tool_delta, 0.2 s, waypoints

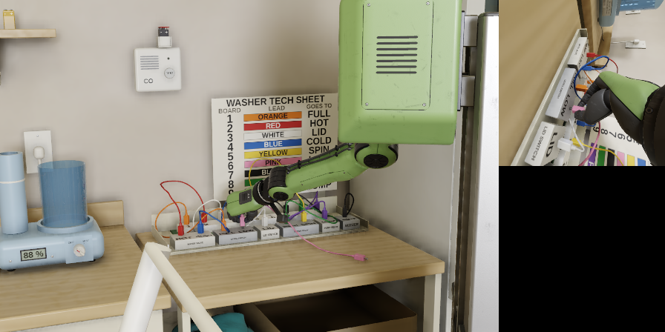R -27 480 1756, 1 60 80, -100 2 0, 1, tips 16 35 124, 16 57 126, 7 44 64, -10 43 57. Base. Camera 542, 0 19 98, 100 1 0

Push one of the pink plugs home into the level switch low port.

R505496505500501500499t505534483i507467482m500501499r500500500 B500500500
